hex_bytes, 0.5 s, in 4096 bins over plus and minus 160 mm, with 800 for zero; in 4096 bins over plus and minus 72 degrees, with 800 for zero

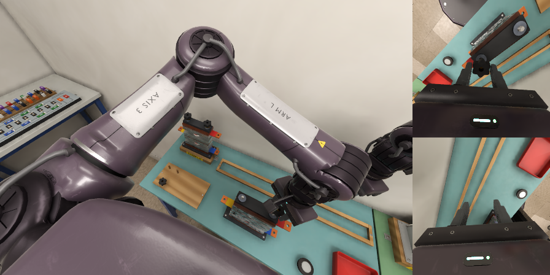R 448 514 204, 0 100 0, 2 0 -100, 52. L 224 515 134, 0 100 0, -27 0 96, 39. Base. Camera 779, 0 77 64, 100 0 0

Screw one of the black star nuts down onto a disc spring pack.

8027FE80280080080087E80E8068DC800800800FFF800800800
